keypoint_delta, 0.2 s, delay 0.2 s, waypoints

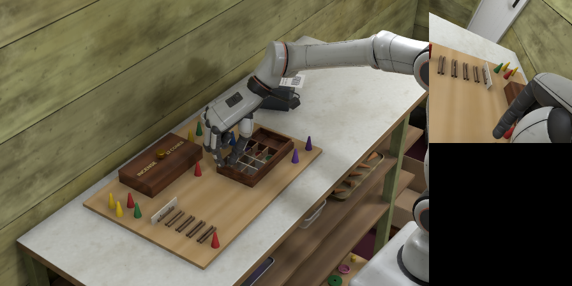R 11 1107 1438, -8 100 -2, -93 -8 -36, 0, tips 22 51 177, 22 82 179, 9 62 106, -14 57 93, -30 55 85. Camera 1182, -1 59 81, 100 2 0

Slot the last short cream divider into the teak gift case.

R460504460504501502492500512t500500500i500501500m500500500r500500500l500501499
